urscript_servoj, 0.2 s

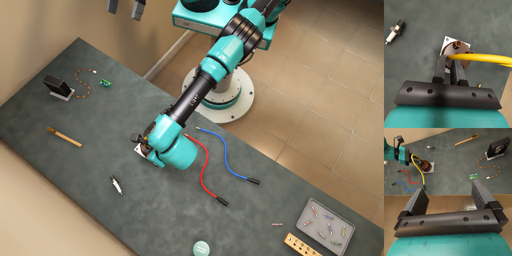R joints -9 -1 132 76 -21 106, 466 -252 301, 81 -1 -59, -13 -98 -16, 94. L joints -14 75 34 20 73 -89, 815 -36 88, -8 -62 -78, -99 13 0, 14. Camera 1033 207 938, -37 -15 -92, -34 94 -2
servoj([-0.1654, -0.0165, 2.3014, 1.3342, -0.3637, 1.8419]) # right
rq_move(0) # right
servoj([-0.2400, 1.3069, 0.5884, 0.3492, 1.2690, -1.5548]) # left
rq_move(216) # left

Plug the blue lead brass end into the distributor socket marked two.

servoj([-0.2389, 1.3118, 0.5770, 0.3488, 1.2774, -1.5546]) # left
rq_move(200) # left
